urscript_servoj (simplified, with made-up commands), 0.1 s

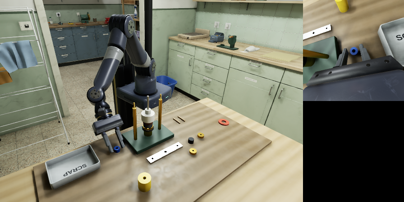R joints 70 49 82 65 42 74, 380 -491 850, 69 -15 -71, -21 -98 -1, 38. Torso joints 436. Base. Camera 849 -804 1360, -59 65 -48, 73 68 1
servoj([1.2228, 0.8533, 1.4394, 1.1279, 0.7258, 1.2935])
rq_move(167)
set_torso([0.436])
set_base([0.000, 0.000, 0.0000])

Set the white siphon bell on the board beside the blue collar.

servoj([1.2239, 0.8166, 1.4498, 1.1016, 0.7382, 1.3279])
set_base([0.000, 0.000, 0.0002])
